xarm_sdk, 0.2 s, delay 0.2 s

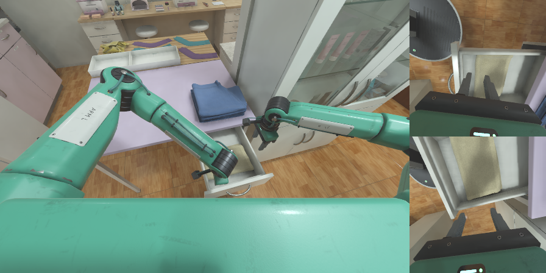R 478 -249 915, -1 0 -100, 98 18 0, 60. L 347 -54 862, 19 2 -98, 97 13 20, 30. Base. Head 0 56. Camera 126 -2 1489, 55 0 -83, 0 -100 0
right.set_servo_cartesian([477.7, -249.0, 915.2, -179.7, -0.3, 100.7])
right.set_gripper_position(465)
left.set_servo_cartesian([347.2, -54.1, 862.3, 168.7, 0.1, 97.4])
left.set_gripper_position(230)
base.move(0.0, 0.0, 0.0)
head.move(0.0, 56.2)

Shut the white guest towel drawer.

right.set_servo_cartesian([497.8, -251.9, 933.8, -179.7, -0.4, 99.5])
left.set_servo_cartesian([341.2, -56.8, 869.6, 165.8, -0.4, 95.8])
